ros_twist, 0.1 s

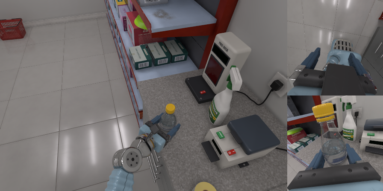R 260 -569 996, 52 -82 -23, -84 -54 0, 64. L 425 202 948, 0 0 -100, 0 -100 0, 94. Camera -39 -393 1552, 62 -16 -76, -26 -96 -1

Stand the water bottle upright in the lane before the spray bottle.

right_twist: {linear: {x: 0.029, y: -0.096, z: 0.019}, angular: {x: -0.06, y: 0.01, z: -0.18}}
right_gripper: {position: 0.054}
left_twist: {linear: {x: 0.000, y: 0.000, z: 0.000}, angular: {x: 0.00, y: 0.00, z: 0.00}}
left_gripper: {position: 0.094}
